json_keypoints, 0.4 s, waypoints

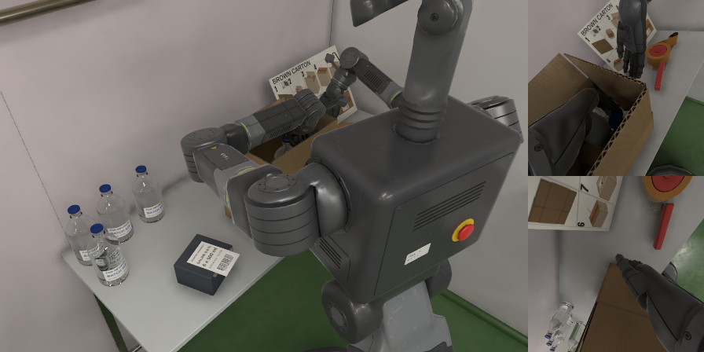R 587 -217 981, 5 96 -29, -1 -29 -96, 28, tips 55 104 74, 26 140 101, 4 154 102, -18 145 97, -40 123 85. L 456 -152 953, -17 -15 -97, -97 22 14, 20, tips 15 -28 124, 24 -62 126, 6 -64 125, -10 -43 56, -22 -42 51. Base. Camera -367 460 1705, 67 -37 -64, -49 -87 -2
{"right": {"points": [580.6, -331.8, 1015.5, 587.0, -210.1, 1003.8, 586.3, -224.1, 957.6], "thumb": [55.5, 103.8, 74.2], "index": [26.0, 140.5, 100.8], "middle": [4.0, 153.6, 101.6], "ring": [-17.6, 145.2, 97.1], "little": [-39.5, 122.8, 85.3]}, "left": {"points": [476.7, -133.4, 1069.9, 436.7, -147.5, 955.8, 475.6, -156.3, 950.4], "thumb": [15.4, -27.8, 124.2], "index": [24.4, -62.3, 125.8], "middle": [5.5, -63.9, 125.4], "ring": [-10.0, -43.4, 55.6], "little": [-21.8, -42.1, 51.2]}, "base": [0.0, 0.0, 0.000]}

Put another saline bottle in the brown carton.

{"right": {"points": [580.3, -331.5, 1015.8, 586.7, -210.0, 1003.5, 586.1, -223.8, 958.1], "thumb": [55.1, 104.2, 73.9], "index": [26.2, 141.7, 98.5], "ring": [-17.5, 145.2, 97.2], "little": [-39.5, 122.9, 85.2]}, "left": {"points": [476.3, -133.3, 1059.0, 443.4, -149.1, 944.0, 467.9, -154.7, 940.6], "thumb": [18.7, -55.7, 113.8], "index": [21.2, -46.7, 120.0], "middle": [5.4, -50.2, 119.6], "ring": [-10.1, -43.7, 55.3], "little": [-21.1, -41.2, 51.9]}}
